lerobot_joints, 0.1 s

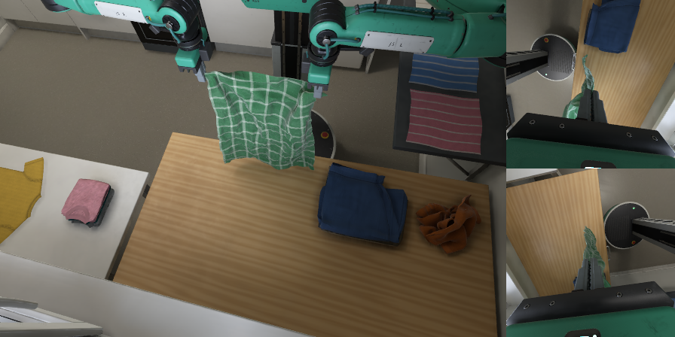R joints 94 46 -88 129 95 -92 -7, 431 -158 1308, 0 0 -100, -100 0 0, 2. L joints 88 46 -81 128 93 -97 -7, 435 161 1311, 0 0 -100, 100 0 0, 3. Torso joints 923. Base. Camera 981 189 1984, -40 -19 -90, -24 97 -9
{"right_j1.pos": 93.7, "right_j2.pos": 45.9, "right_j3.pos": -87.9, "right_j4.pos": 128.7, "right_j5.pos": 95.1, "right_j6.pos": -91.9, "right_j7.pos": -7.2, "right_grip.pos": 2, "left_j1.pos": 88.3, "left_j2.pos": 45.7, "left_j3.pos": -81.4, "left_j4.pos": 128.4, "left_j5.pos": 93.3, "left_j6.pos": -96.8, "left_j7.pos": -7.1, "left_grip.pos": 2, "t1.pos": 922.6, "forward.pos": 0.0, "left.pos": 0.0, "turn_left.pos": 0.0}

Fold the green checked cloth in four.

{"right_j1.pos": 91.6, "right_j2.pos": 45.4, "right_j3.pos": -89.1, "right_j4.pos": 124.7, "right_j5.pos": 92.0, "right_j6.pos": -90.7, "right_j7.pos": -10.8, "right_grip.pos": 0, "left_j1.pos": 86.3, "left_j2.pos": 45.2, "left_j3.pos": -82.7, "left_j4.pos": 124.3, "left_j5.pos": 90.0, "left_j6.pos": -95.5, "left_j7.pos": -10.8, "left_grip.pos": 6, "t1.pos": 922.8, "forward.pos": 0.0, "left.pos": 0.1, "turn_left.pos": 0.0}
